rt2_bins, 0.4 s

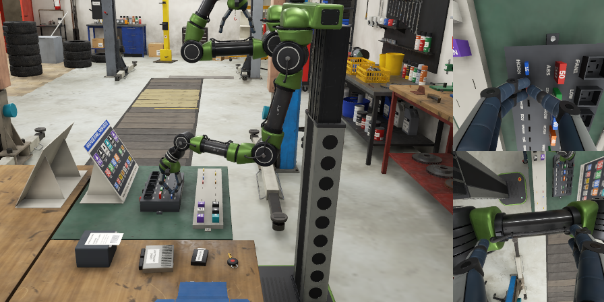R 258 -222 1501, 0 0 -100, 100 0 0, 126, tips 0 -75 146, 12 74 147, -12 74 147. L 538 86 849, -5 1 -100, 99 -12 -5, 0, tips 0 6 143, 12 -6 146, -12 -7 147. Base. Camera 357 1816 1647, -3 -94 -33, -100 2 2

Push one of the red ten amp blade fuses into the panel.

0 128 128 128 128 128 128 0 128 128 128 128 128 128 128 128 128 124 121 139 128 128 129 250 128 145 136 128 113 134 128 110 135 128 128 128
